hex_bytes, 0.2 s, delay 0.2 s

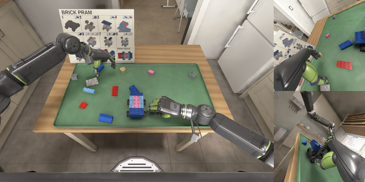R 61 543 258, -67 72 18, -69 -70 19, 4, tips 15 33 125, 16 60 125, 6 44 74, -10 40 66, -21 39 60. L -160 484 468, 1 100 -1, -75 0 -66, 76, tips 15 -1 124, 23 -92 125, 7 -92 125, -10 -40 66, -22 -39 59. Base. Head 0 55. Camera 593, 0 82 57, 100 0 0

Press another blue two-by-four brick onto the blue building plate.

800800800800800800F768008008008008008008008008008008008008008008005B876A8377FC7F867A366800800800800800800800800800800800800800800800800800800800800
